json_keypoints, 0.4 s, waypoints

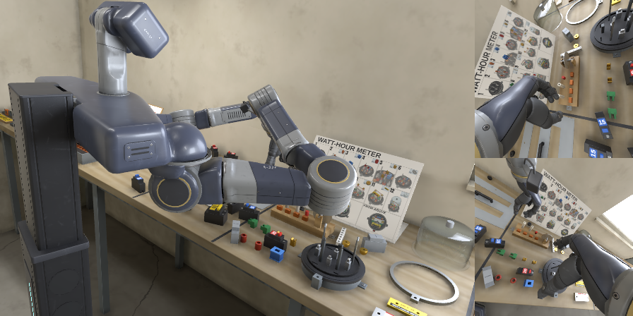R 478 -123 282, 0 0 -100, 100 0 0, 96, tips 15 -12 123, 23 106 124, 6 106 125, -10 40 66, -21 39 60. L 642 33 183, -15 14 -98, -73 66 20, 26, tips 15 -27 124, 24 -67 125, 7 -68 125, -10 -40 66, -21 -39 60. Base. Camera -254 -781 658, 61 72 -34, 78 -62 9
{"right": {"points": [478.6, -122.6, 402.4, 420.2, -122.8, 282.6, 536.2, -122.7, 282.3], "thumb": [15.0, -12.3, 123.0], "index": [23.2, 105.5, 124.3], "middle": [6.1, 106.3, 125.3], "ring": [-10.0, 40.1, 66.5], "little": [-21.2, 39.0, 59.9]}, "left": {"points": [659.9, 16.9, 300.1, 625.1, 48.5, 187.3, 658.3, 18.5, 177.9], "thumb": [15.2, -26.6, 124.2], "index": [23.6, -67.0, 125.1], "middle": [6.7, -67.6, 125.2], "ring": [-9.7, -40.2, 66.1], "little": [-21.2, -38.7, 59.5]}, "base": [0.0, 0.0, 0.000]}

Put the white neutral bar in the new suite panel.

{"right": {"points": [478.9, -123.7, 402.2, 420.7, -123.7, 282.3, 536.7, -123.7, 282.1], "thumb": [14.9, -12.0, 123.1], "index": [23.1, 105.6, 124.3], "middle": [5.9, 106.3, 125.3], "ring": [-10.1, 40.3, 66.7], "little": [-20.9, 39.1, 59.9]}, "left": {"points": [660.3, 15.8, 299.8, 625.7, 47.6, 187.1, 658.7, 17.8, 177.7], "thumb": [15.2, -27.0, 124.4], "index": [23.5, -67.1, 125.1], "middle": [6.8, -67.8, 125.2], "ring": [-9.7, -40.2, 66.3], "little": [-20.5, -38.7, 60.0]}, "base": [78.4, 9.9, -0.228]}
